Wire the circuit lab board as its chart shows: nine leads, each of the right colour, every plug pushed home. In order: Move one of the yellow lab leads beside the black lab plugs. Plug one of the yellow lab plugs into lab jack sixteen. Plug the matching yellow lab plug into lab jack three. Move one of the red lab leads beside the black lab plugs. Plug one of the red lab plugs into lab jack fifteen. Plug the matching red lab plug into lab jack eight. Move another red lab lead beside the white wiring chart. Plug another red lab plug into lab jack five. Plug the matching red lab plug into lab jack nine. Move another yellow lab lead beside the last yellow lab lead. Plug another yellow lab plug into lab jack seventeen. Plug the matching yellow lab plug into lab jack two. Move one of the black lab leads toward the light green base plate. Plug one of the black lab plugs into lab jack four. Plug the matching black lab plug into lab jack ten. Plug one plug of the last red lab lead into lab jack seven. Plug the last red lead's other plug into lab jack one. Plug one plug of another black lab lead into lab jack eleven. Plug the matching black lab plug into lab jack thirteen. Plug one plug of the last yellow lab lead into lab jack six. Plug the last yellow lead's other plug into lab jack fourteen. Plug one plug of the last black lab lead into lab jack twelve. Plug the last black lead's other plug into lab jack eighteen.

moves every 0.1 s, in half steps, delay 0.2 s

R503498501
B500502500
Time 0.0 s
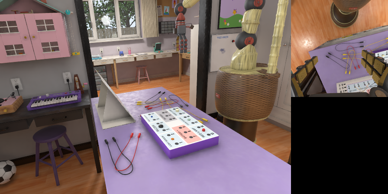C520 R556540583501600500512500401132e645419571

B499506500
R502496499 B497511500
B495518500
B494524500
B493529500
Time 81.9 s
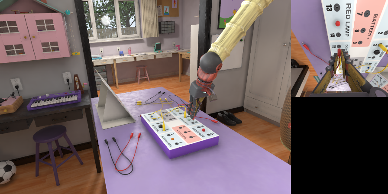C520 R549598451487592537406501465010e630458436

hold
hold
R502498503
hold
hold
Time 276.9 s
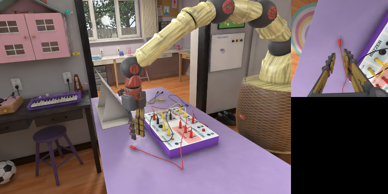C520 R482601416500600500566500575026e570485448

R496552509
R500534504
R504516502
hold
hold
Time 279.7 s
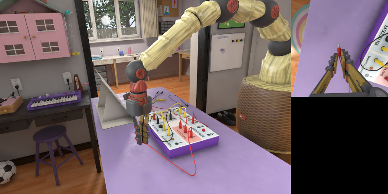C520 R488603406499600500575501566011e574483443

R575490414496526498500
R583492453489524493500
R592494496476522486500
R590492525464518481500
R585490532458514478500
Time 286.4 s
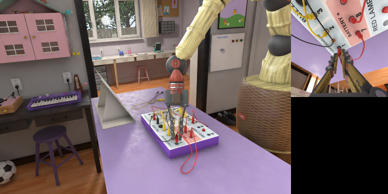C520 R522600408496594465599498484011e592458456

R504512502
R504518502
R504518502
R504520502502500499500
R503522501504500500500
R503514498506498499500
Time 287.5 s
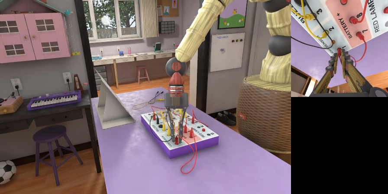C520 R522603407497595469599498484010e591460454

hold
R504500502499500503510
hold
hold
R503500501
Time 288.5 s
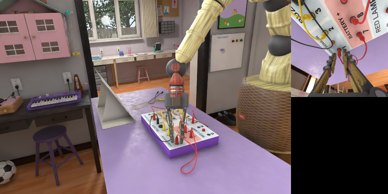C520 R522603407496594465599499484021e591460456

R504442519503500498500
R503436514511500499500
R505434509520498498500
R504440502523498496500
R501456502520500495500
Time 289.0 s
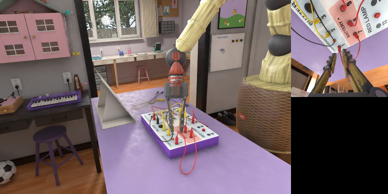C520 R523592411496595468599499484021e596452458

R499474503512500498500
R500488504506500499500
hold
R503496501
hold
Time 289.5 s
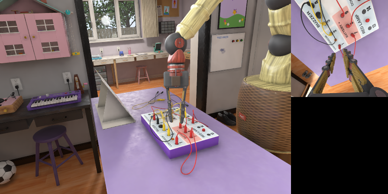C520 R522582412498598482599499484026e599448455

R503496501
hold
R504496502
hold
hold
hold
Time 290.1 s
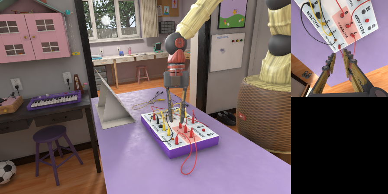C520 R523582411499598483599499484026e599448455

R506496531501518502500
R513498564503538501500
R521498594502556499500
R523500613503568498500
R523500621503572498500
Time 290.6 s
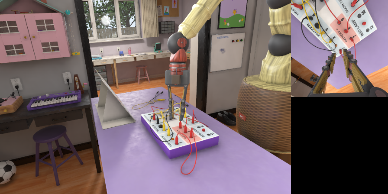C520 R524582420495599484594499466026e602445458

R523502621504574495500
R523502621504574495500
R524502622504574495500
R525502621504574495500
R525502621504576495500
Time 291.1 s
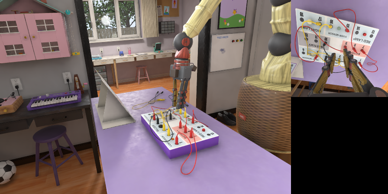C520 R529583448490599491558498418026e608439470

R524502622501576495500
R525502624501574495500
R525502624501574495500
R525504621501574495500
R525504621501574493500
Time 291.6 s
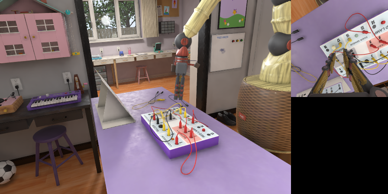C520 R536585484492600499485498401026e611437482

R525502621499574494500
R525502621500576496500
R525502621500576496500
R524504620498574497500
R524512615498570497500
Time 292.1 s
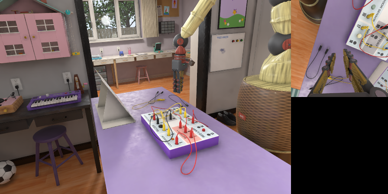C520 R542586516497600501425499434026e611438496

R519538590499556498500
R513560564501538497500
R508562530502520499500
R503546510
R502522499
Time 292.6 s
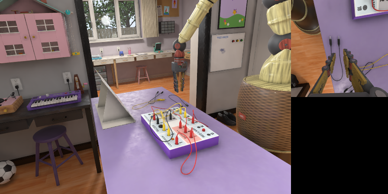C520 R547596540500600499402500478026e607444511

hold
hold
hold
hold
R501498497500502500500
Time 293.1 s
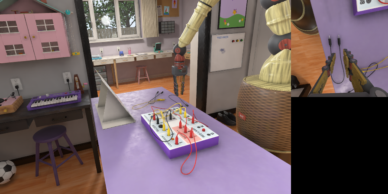C520 R547600540500600500402500479026e604448513

R504512491500500500500
R506538478500496500500
R509560472500494500500
R508566474
R506560483
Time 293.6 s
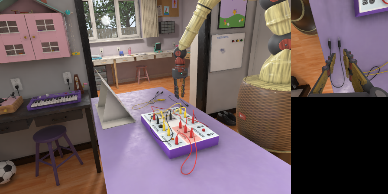C520 R547606538500600500403500478026e602450513

R504546491
R502526496501498502484
R503510498
R503504498
hold
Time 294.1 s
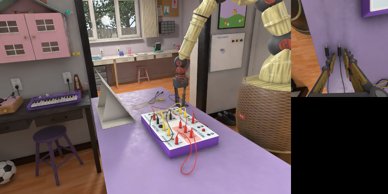C520 R548619535500600500403500476026e595458514

R503506498
hold
hold
hold
hold
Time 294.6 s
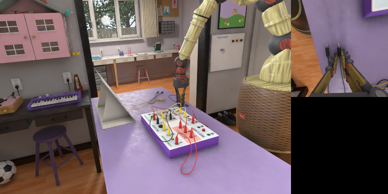C520 R548619535500600500403500476011e595459514

hold
R499474498
R495442496
R477420483512498505500
R459422468523496508500
R433448451534494511500
R415476440542492513500
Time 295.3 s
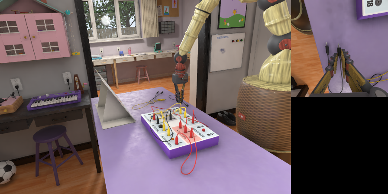C520 R546610534499600503403500475011e599452510

R406492436546490515500
R409492437547490517500
R425504432541492516500
R444516430534494515500
R475526443521496509500
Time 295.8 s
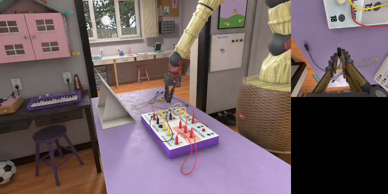C520 R524603519486591539405499468011e597456488

R498526460509496504500
R506518483
hold
hold
R504498502
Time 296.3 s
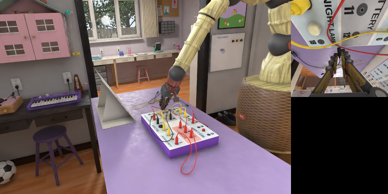C520 R517609506478582553407499464011e593467475

R503498501
hold
R503498501
hold
R503498501
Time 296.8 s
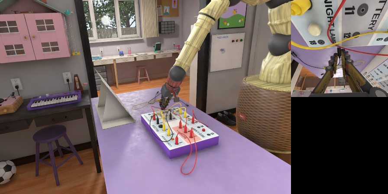C520 R517609506478582553407498464011e593467476

hold
R501498502
R503498501
R503498498
R506494494498502501500
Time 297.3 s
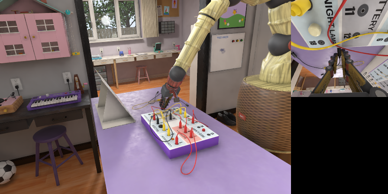C520 R517609506478582553407498464011e593467476

R507484492496502500500
R507474489492500498500
R507472489488500495500
R507476489487500494500
R506478487485500495500
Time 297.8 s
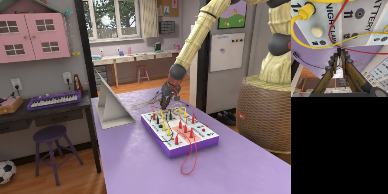C520 R518607504479584551406498465012e595464475

R507482484483500494500
R507484484484500496500
R506488487488500495494
R502492496494500497494
R500486504497500499494
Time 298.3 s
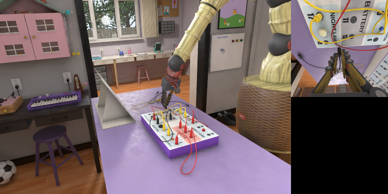C520 R520602500483591539406498465012e597457478

R501462506
R502434503
R503416498499504498500
R502414487499512498500
R497430463501536497500
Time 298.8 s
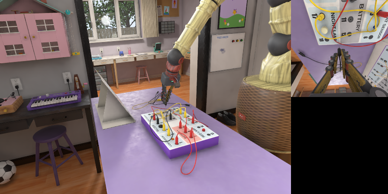C520 R520594500484592536406497465011e600451479

R496456440501558497500
R496480424501570497500
R497496421500572500500
R500516427500568500500
R501534442498558501500
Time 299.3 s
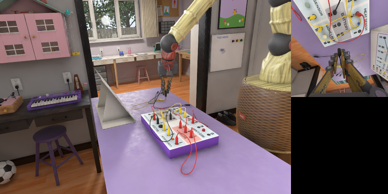C520 R519579488499592539400498502011e600448473

R502560467498534501500
R501570490498512501500
R504564500
R503546501
R503522501
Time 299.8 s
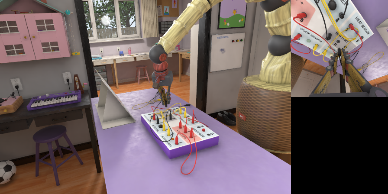C520 R519591476515592536409498541011e588460467

Re497526499
hold
R504498502
hold
hold
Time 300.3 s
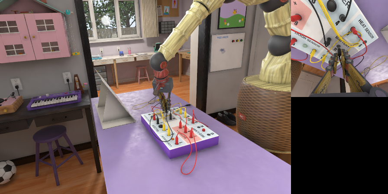C520 R519597475514592536409498541011e587464466

R504500502
R506504503
R505506504
R502506503498502501500
R504506502
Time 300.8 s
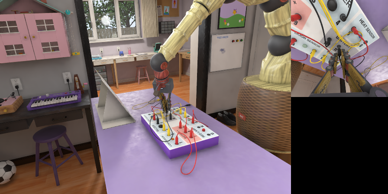C520 R519598475514592536409498541011e587464466

R504506502
R504504502
hold
hold
hold
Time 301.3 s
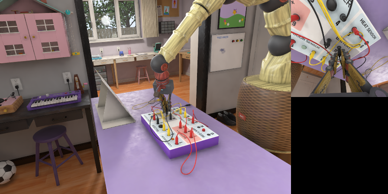C520 R520600476514592536409498542011e586465467

hold
R504508502
R503514501502500499500
R503520501
R503520501
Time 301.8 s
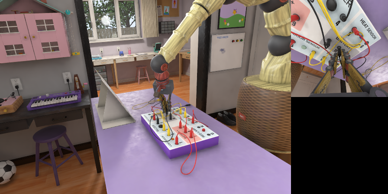C520 R520600476514592536409498542011e586465467

R504522502496500500500
R505516504494500501500
R506516506493500504500
R507514508495498503500
R505508504500500500500
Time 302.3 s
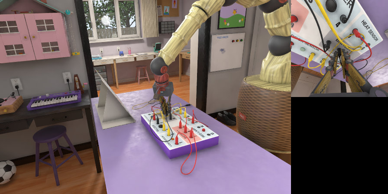C520 R519602475514593535409498542011e585467467

R503502501507500496500
hold
hold
hold
R504502502500500500510
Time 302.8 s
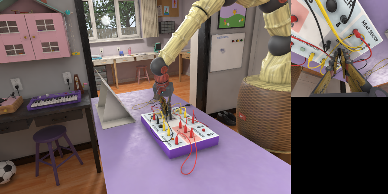C520 R519603475514592536409498541011e585467466

hold
hold
hold
hold
hold
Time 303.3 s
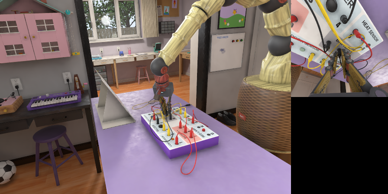C520 R519603475514592536409498541015e585467466

R502486499
R498468492
R495450487497500502505
R494440485493500504500
R496436489485500506500
